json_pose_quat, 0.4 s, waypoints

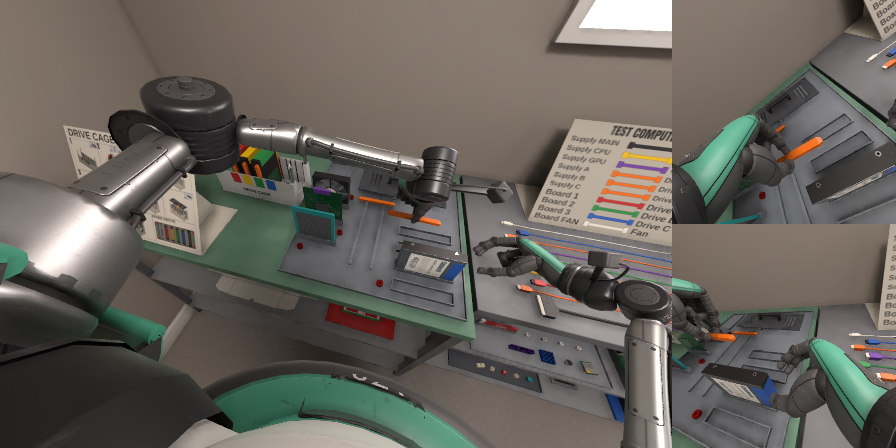R 438 -223 107, 0 75 -67, 100 1 1, 36, tips 15 21 125, 24 72 126, 7 72 126, -10 40 66, -21 39 60. L 484 -54 161, 0 0 -100, -100 -1 0, 1, tips 15 -35 124, 16 -58 125, 6 -45 63, -10 -43 56, -22 -42 51. Base. Head 17 49. Camera 88 22 561, 61 19 -77, 28 -96 -1
{"right": {"position": [0.438, -0.223, 0.107], "rotation": [0.288, -0.641, -0.649, -0.290], "gripper": 0.036, "thumb": [0.015, 0.021, 0.125], "index": [0.024, 0.072, 0.126], "middle": [0.007, 0.072, 0.126], "ring": [-0.010, 0.040, 0.066], "little": [-0.021, 0.039, 0.060]}, "left": {"position": [0.484, -0.054, 0.161], "rotation": [0.002, -0.710, 0.704, -0.001], "gripper": 0.001, "thumb": [0.015, -0.035, 0.124], "index": [0.016, -0.058, 0.125], "middle": [0.006, -0.045, 0.063], "ring": [-0.010, -0.043, 0.056], "little": [-0.022, -0.042, 0.051]}, "base": [0.000, 0.000, 0.000], "head": [0.288, 0.849]}

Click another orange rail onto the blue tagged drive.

{"right": {"position": [0.438, -0.222, 0.108]}, "left": {"position": [0.449, -0.115, 0.141], "rotation": [0.001, -0.707, 0.708, 0.002], "gripper": 0.000, "thumb": [0.016, -0.045, 0.121], "index": [0.018, -0.048, 0.122], "ring": [-0.010, -0.042, 0.057], "little": [-0.021, -0.040, 0.052]}, "head": [0.287, 0.847]}
